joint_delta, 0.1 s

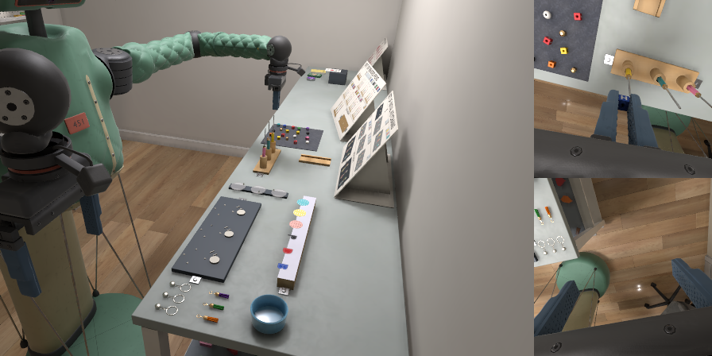R joints 18 109 -5 123 112 -91 30, 508 -538 1191, 0 0 -100, 0 -100 0, 110. L joints 83 87 -75 122 -86 97 36, 565 528 1059, 0 0 -100, 2 -100 0, 12. Torso joints 654. Base. Camera 834 -859 1526, -18 86 -48, 97 23 4

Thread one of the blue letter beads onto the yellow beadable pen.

R501500500500500500500500 L549497451512503498490497 B500500500
